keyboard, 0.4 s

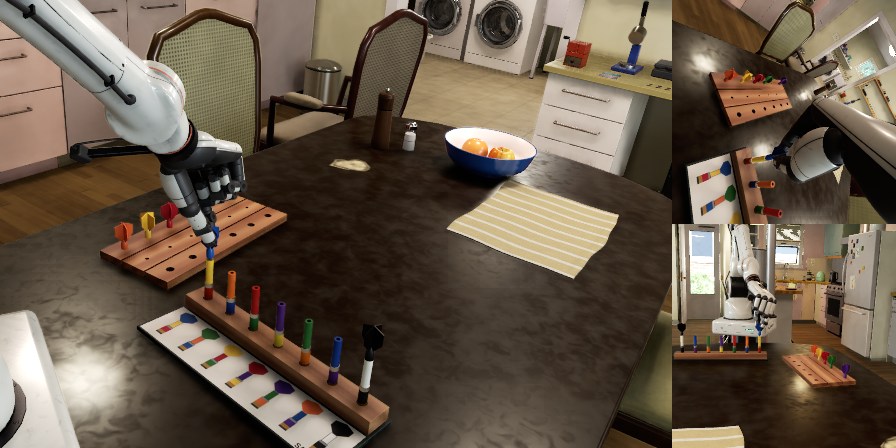R -149 498 927, 29 96 4, 1 -5 100, 0, tips 21 54 175, 23 78 178, 9 64 89, -15 61 80, -31 60 72. Camera 659, 5 45 89, 99 -11 0

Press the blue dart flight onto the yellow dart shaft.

> a2 f9 s1
